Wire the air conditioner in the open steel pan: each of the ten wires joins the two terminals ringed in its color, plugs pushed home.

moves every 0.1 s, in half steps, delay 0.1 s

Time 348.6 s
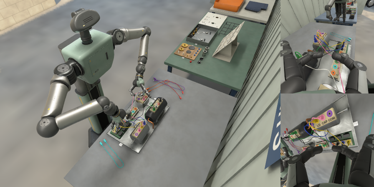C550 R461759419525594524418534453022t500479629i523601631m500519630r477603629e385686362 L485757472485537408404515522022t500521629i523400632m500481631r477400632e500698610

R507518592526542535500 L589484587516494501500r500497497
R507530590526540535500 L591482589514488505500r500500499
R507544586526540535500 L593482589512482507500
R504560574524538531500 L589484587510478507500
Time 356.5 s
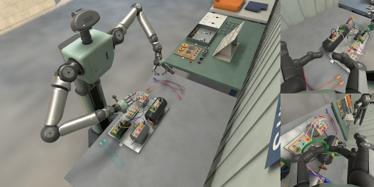C550 R468765458557548567560420506006t500486629i523578645m500510630r477578645e363717371 L530750515508552415400504493022t500521629i523398629m500481631r477397629e483664622

R498524502538540532500
R498522500536542530500
R498524500536544530500
R498522500536542528500
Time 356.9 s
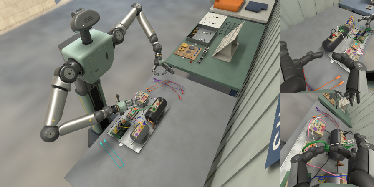C550 R469770459566545560573440466006t500486629i523578645m500510630r477578645e359722374 L530750515508552415400504493022t500521629i523398629m500481631r477397629e483664622

R498522500536542528500e487520515
R498524500536544526500e489520515
R496526500534544526500e489526521
R496528500534544526500e487530525
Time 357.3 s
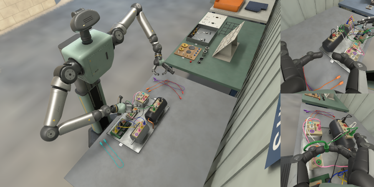C550 R469776459575546548563474427006t500486629i523578645m500510630r477578645e356728379 L530750515508552415400504493022t500521629i523398629m500481631r477397629e483664622

R496530500533542524500
R496542500521528515500
R498550498508512506500
R498548498
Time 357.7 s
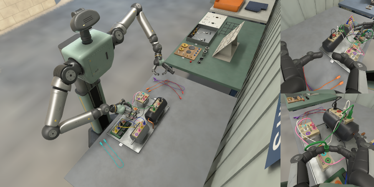C550 R469784458578549538544498410006t500486629i523578645m500510630r477578645e354734384 L530750515508552415400504493022t500521629i523398629m500481631r477397629e483664622

R496540498
R496522500
hold
hold
